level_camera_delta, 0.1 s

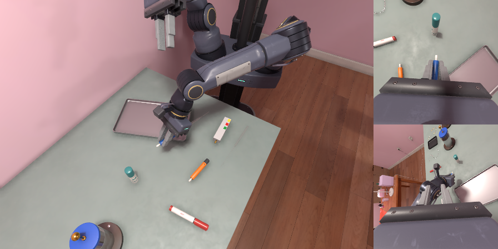R -57 287 458, 2 70 -71, -72 51 48, 26. L -85 566 334, -42 86 -29, -63 -4 78, 14. Camera 682, -1 82 58, 100 1 0

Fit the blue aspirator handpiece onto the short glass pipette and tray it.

R484467507500502502500 L465507540499518500486
